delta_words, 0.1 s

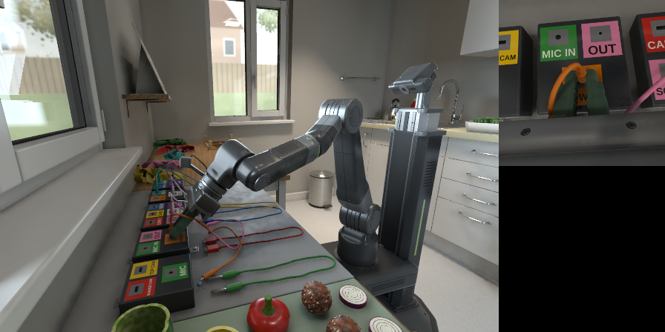R -182 291 528, -66 73 -19, -28 0 96, 9. Base. Camera 1103, 0 25 97, 100 2 0

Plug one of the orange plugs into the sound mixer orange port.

R down 4 tipaway 0 close 9 B500500500
